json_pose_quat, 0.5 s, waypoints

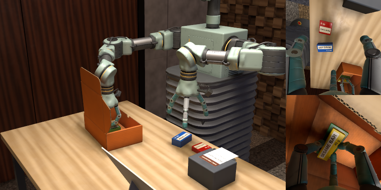R 571 -83 42, 0 -2 -100, 11 99 -2, 35, tips 0 -34 147, 16 11 145, -19 11 145. L 410 242 149, 0 0 -100, 74 67 0, 142, tips 0 82 146, 71 -41 147, -71 -41 147. Base. Camera 1233 1084 657, -56 -76 -34, -80 59 -1
{"right": {"position": [0.571, -0.083, 0.042], "rotation": [0.002, -0.054, -0.999, 0.011], "gripper": 0.035, "thumb": [0.000, -0.034, 0.147], "index": [0.016, 0.011, 0.145], "middle": [-0.019, 0.011, 0.145]}, "left": {"position": [0.410, 0.242, 0.149], "rotation": [0.002, 0.408, 0.913, 0.001], "gripper": 0.142, "thumb": [0.000, 0.082, 0.146], "index": [0.071, -0.041, 0.147], "middle": [-0.071, -0.041, 0.147]}, "base": [0.000, 0.000, 0.000]}

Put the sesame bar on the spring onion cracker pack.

{"right": {"position": [0.571, -0.083, 0.037], "rotation": [0.001, -0.053, -0.999, 0.011], "gripper": 0.049, "thumb": [0.000, -0.042, 0.147], "index": [0.027, 0.017, 0.145], "middle": [-0.028, 0.016, 0.145]}, "left": {"middle": [-0.071, -0.041, 0.146]}}
